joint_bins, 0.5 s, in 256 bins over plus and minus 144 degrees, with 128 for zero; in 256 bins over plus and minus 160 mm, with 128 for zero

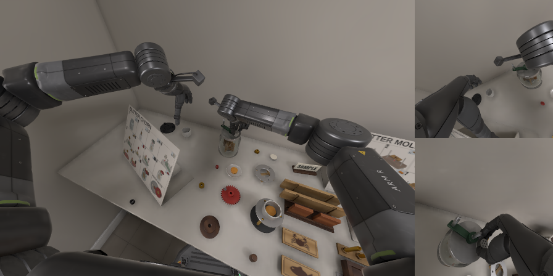R joints 84 11 -92 72 48 -91 100, 593 -68 177, 0 0 -100, 79 -62 0, 15, tips 14 29 124, 23 55 125, 6 62 125, -10 43 56, -22 42 51. L joints 108 45 -95 110 72 -76 64, 497 153 342, 0 0 -100, -100 8 0, 96, tips 15 22 118, 21 -116 118, 4 -116 120, -13 -116 116, -28 -114 95. Torso joints 377. Base. Head 7 46. Camera 74 11 650, 69 9 -72, 12 -99 0

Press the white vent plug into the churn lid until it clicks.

128 128 128 128 128 128 128 1 129 130 127 128 128 128 128 128 128 128 128 128 128 128 128 128 128 128 128 128 128 128 255 128 128 128 128 128 128 128 128 128 128 128 128 128 128 128 128 128 128 128 128 128
